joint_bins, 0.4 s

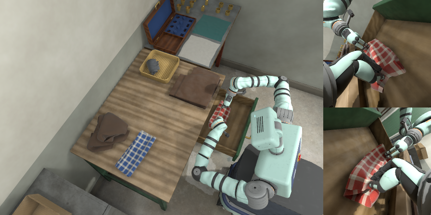R joints 17 79 7 121 128 -80 -41, 453 -301 744, 21 0 -98, 0 100 0, 0, tips 11 23 104, 17 35 103, 4 35 104. L joints 87 19 -59 105 79 -85 26, 453 -153 745, 21 1 -98, 0 100 1, 1, tips 11 -25 105, 18 -38 104, 3 -39 106. Torso joints 75. Base. Camera 410 578 2148, 26 -43 -86, -89 -45 -5

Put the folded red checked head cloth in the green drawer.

132 123 121 122 126 128 123 0 128 128 128 128 128 128 128 128 128 121 126 130 124 122 131 120 0 128 128 128 128 128 128 128 128 128 128 128 128 128
